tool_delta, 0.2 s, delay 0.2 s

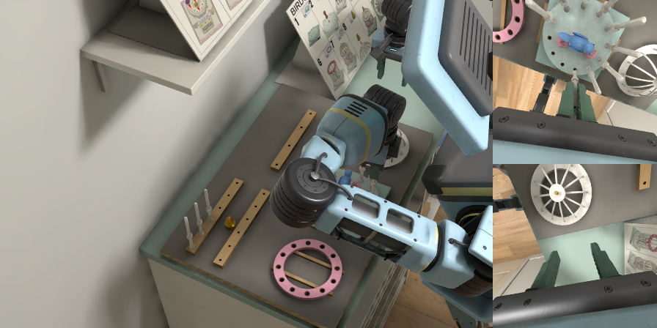R 283 1218 1274, 0 100 0, -88 0 48, 52. L 209 1238 994, 0 100 0, 34 0 94, 6. Base. Camera 2196, -5 77 64, 100 6 0

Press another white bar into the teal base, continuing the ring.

R500500500 L500500505500500500494 B500500500
